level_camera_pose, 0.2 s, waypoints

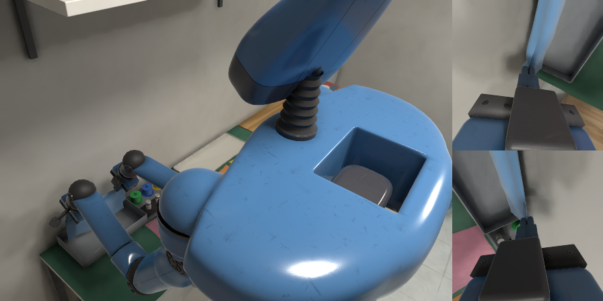R -343 948 993, -40 85 33, -68 -52 52, 3. L -465 948 835, -41 85 32, 67 52 -52, 2. Base. Camera 1113, 4 60 80, 100 -7 0
R414737498460585533432448552003 L384737459459585532567552448002 B500500500

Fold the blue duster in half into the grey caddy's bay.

R411739501459585533433447552005 L381739461459585533567553448000
